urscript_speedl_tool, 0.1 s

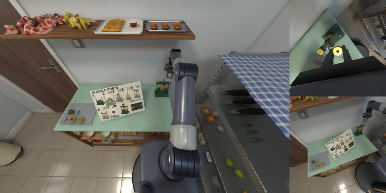R 225 589 691, -1 100 1, 92 1 -40, 29. Base. Head 0 52. Camera 849, 0 79 62, 100 0 0

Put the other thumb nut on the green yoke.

speedl(in_tool([0.024, 0.051, 0.109, 0.00, 0.00, 0.00]), a=5)
rq_move(255)
set_base([0.000, 0.000, 0.00])
set_head([0.00, 0.00])
